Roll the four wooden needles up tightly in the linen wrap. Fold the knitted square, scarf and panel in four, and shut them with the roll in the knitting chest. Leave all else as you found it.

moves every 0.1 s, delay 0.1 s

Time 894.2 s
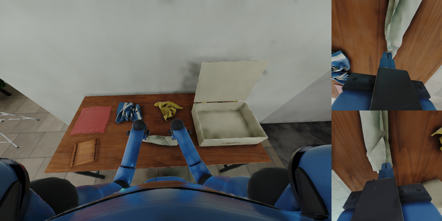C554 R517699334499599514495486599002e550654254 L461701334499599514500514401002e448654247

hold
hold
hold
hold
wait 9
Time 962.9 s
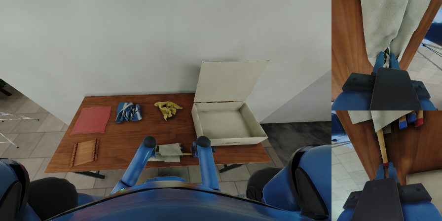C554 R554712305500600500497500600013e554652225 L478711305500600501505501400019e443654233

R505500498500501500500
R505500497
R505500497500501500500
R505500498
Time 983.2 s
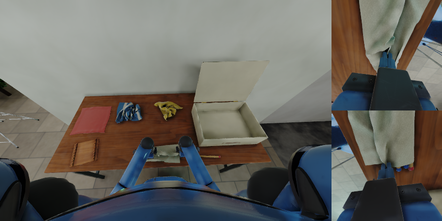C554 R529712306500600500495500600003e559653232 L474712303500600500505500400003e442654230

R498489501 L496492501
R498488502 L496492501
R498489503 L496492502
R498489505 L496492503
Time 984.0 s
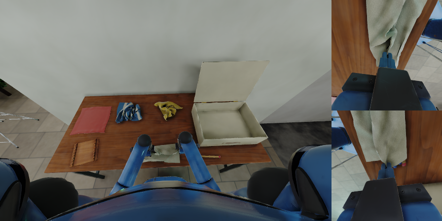C554 R527703308500600500495500600003e558654235 L471706305500600500505500400003e443654230

R497490508 L495493505
R497491508 L496493506
R497492508 L496494506
R498493508 L495495505
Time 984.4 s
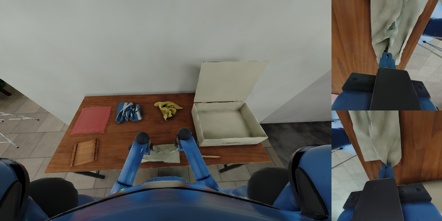C554 R526699312500600500495500600003e556654240 L469702307500600500505500400003e444654232

R498493509 L495495506
R497493510 L496495507
R497494510 L496495508
R498495511 L496496508
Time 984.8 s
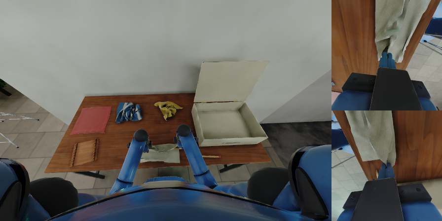C554 R525696316500600500495500600003e554654245 L467700310500600500505500400003e445654235

R498496511 L497497508
R498496511 L498497508
R498496510 L497497508
R498497509 L497498507
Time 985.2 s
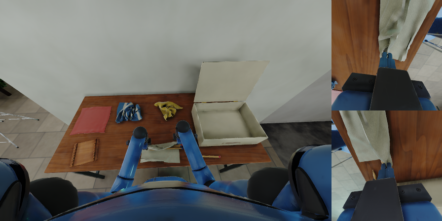C554 R524694321500600500495500600003e552654249 L465699314500600500505500400003e446654238

R499498507 L498498505
R499498505 L499498504
hold
hold
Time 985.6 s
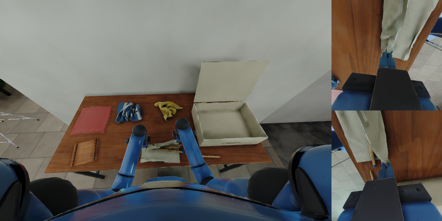C554 R523693324500600500495500600003e551654251 L465698316500600500505500400003e447654239

hold
hold
hold
hold
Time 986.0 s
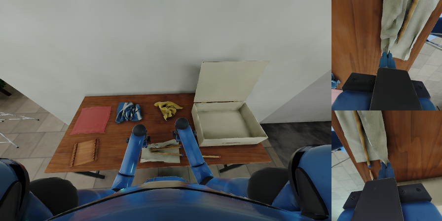C554 R523693324500600500495500600003e551654252 L464698316500600500505500400003e447654240

hold
hold
hold
hold
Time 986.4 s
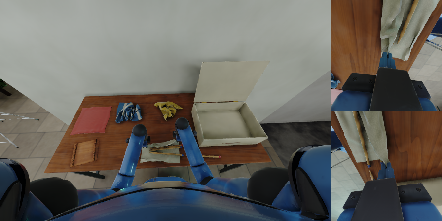C554 R523693324500600500495500600003e551654252 L464698316500600500505500400003e447654239

hold
hold
hold
hold
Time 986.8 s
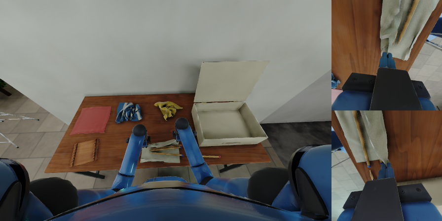C554 R523693324500600500495500600003e551654252 L464698316500600500505500400003e447654239

hold
hold
hold
hold
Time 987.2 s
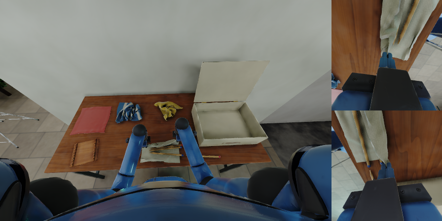C554 R523693324500600500495500600003e551654252 L464698316500600500505500400003e447654239

hold
hold
hold
hold
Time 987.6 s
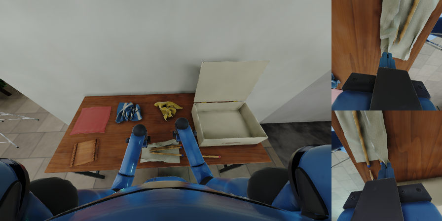C554 R523693324500600500495500600003e551654252 L464698316500600500505500400003e447654239

hold
hold
hold
hold
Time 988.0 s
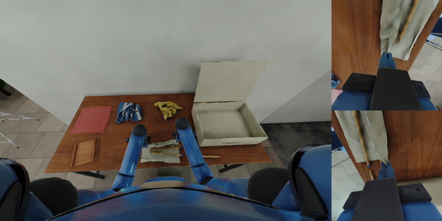C554 R523693324500600500495500600003e551654252 L464698316500600500505500400003e447654239

hold
R500500502 L499500502
R500501505 L499501504
R499501507 L499501505
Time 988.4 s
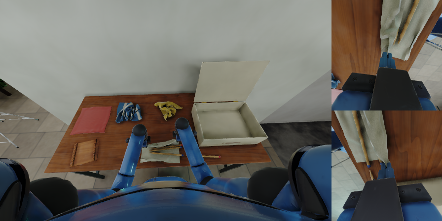C554 R523693325500600500495500600003e551654253 L464698317500600500505500400003e447654240

R499502509 L498501507
R499502511 L498501509
R498502511 L498502510
R498502511 L497502510
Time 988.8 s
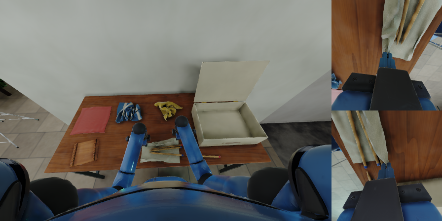C554 R523694329500600500495500600003e550653256 L464699320500600500505500400003e447654243

R498502512 L497502509
R499502512 L498502509
R499503512 L498502509
R499504512 L498503509
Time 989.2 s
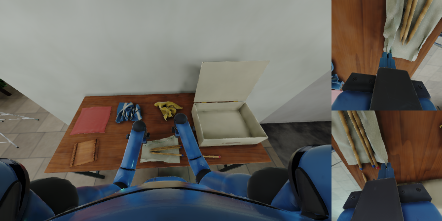C554 R522695334500600500495500600003e548653261 L462700324500600500505500400003e448654247

R499505511 L498504509
R499506510 L498505508
R499507509 L498506508
R500507509 L498506508
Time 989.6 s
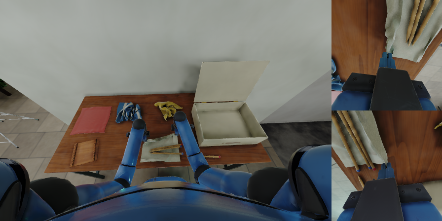C554 R521698339500600500495500600003e547652264 L461702328500600500505500400003e448654250

R500507509 L498506507
R499508509 L498506507
R499509508 L498506507
R500508509 L498506507
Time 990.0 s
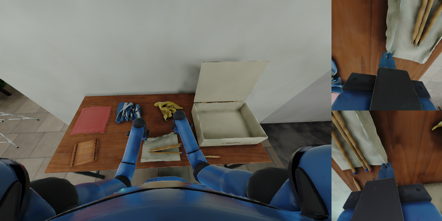C554 R521702342500600500495500600003e546651268 L461705331500600500505500400003e449653253

R500507509 L498507507
R500508508 L498507508
R500509508 L498506507
R499508509 L498505507
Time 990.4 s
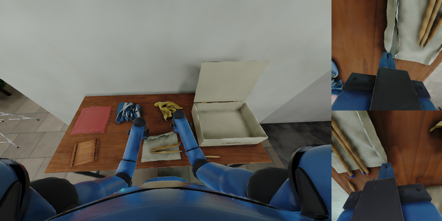C554 R521706346500600500495500600003e546650271 L460708334500600500505500400003e449653256

R499508509 L498505508
R500508509 L498505509
R500507510 L499504509
R500505510 L499502510
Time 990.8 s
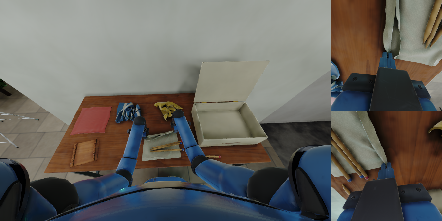C554 R521709350500600500495500600003e545648275 L459711338500600500505500400003e449652259

R500504511 L498501510
R499503512 L498501510
R499502512 L499501510
R500501511 L499501509
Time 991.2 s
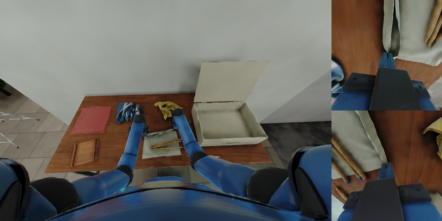C554 R520711355500600500495500600003e543646280 L458711343500600500505500400003e449651264

R500501509 L499500508
R499500508 L500500506
R500501505 L500501504
R500500503
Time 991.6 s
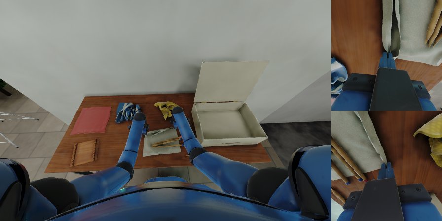C554 R520712359500600500495500600003e543645283 L458712346500600500505500400003e449650267

R500500501
hold
L500500500
hold
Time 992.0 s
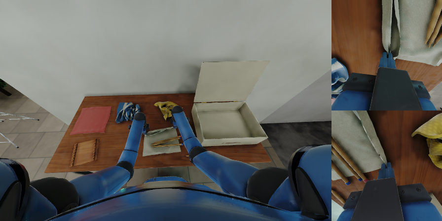C554 R520712360500600500495500600003e543644284 L458712346500600500505500400003e449650267

hold
hold
hold
hold
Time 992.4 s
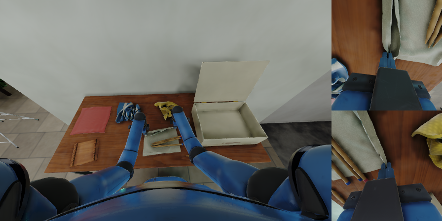C554 R520712360500600500495500600003e543645284 L458712346500600500505500400003e449650267

hold
hold
hold
hold
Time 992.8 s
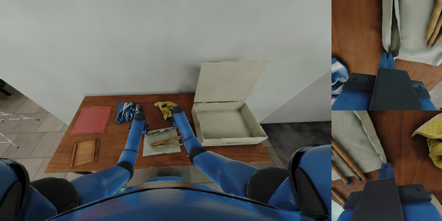C554 R520712360500600500495500600003e543645284 L458712346500600500505500400003e449650267

hold
L500500502
R500501500 L499500504
L499501505
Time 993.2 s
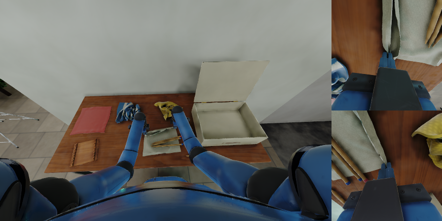C554 R520712360500600500495500600003e543645284 L458712346500600500505500400003e450650267

R500502500 L499501506
L499501508
R500502500 L499501508
L500501507
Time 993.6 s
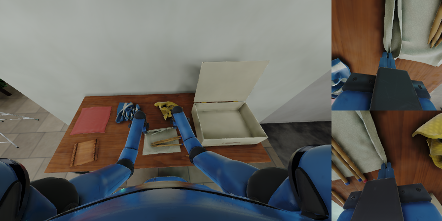C554 R520712360500600500495500600003e543644284 L458712350500600500505500400003e450649271

R500502500500500500510 L500502504500500500509
R500502500500500500509
L500501501
hold
